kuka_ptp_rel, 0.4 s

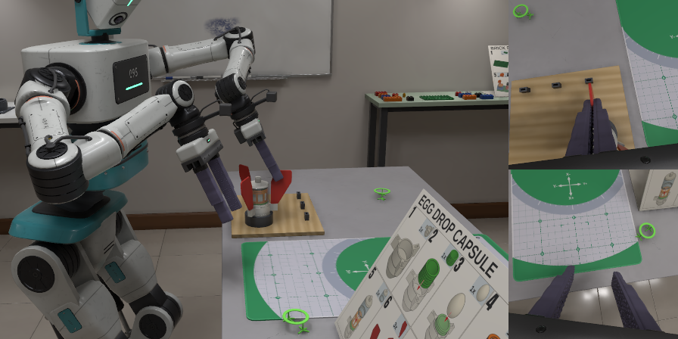R joints 60 56 -57 133 -121 97 68, 440 -225 166, 42 -1 -91, -3 -100 0, 60. L joints 102 26 -109 114 -112 80 107, 485 104 143, 43 12 -89, 25 -97 0, 3. Torso joints 330. Base. Camera 715 -1294 589, -20 94 -29, 98 20 -1

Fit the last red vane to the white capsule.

R: PTP_REL {A1 0.00, A2 -0.04, A3 -0.02, A4 -0.06, A5 -0.01, A6 0.00, A7 -0.02}
L: PTP_REL {A1 -0.04, A2 0.01, A3 0.02, A4 -0.05, A5 -0.01, A6 -0.01, A7 -0.05}
L: GRIP(23.7)
